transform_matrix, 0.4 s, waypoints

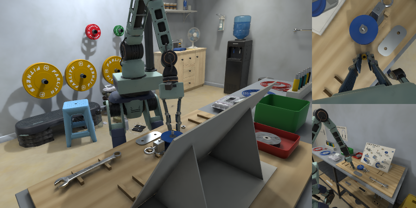R 477 57 40, 32 -7 -95, -22 -98 0, 20. Base. Camera 1168 -242 424, -89 29 -35, 32 95 -4
matrix: 0.923 -0.216 0.318 0.477 -0.206 -0.976 -0.067 0.057 0.325 -0.004 -0.946 0.040; gripper: 0.020
base: 0.000 0.000 0.000

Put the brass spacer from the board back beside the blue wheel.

matrix: 0.907 -0.283 0.310 0.511 -0.268 -0.959 -0.093 0.040 0.324 0.001 -0.946 0.083; gripper: 0.000
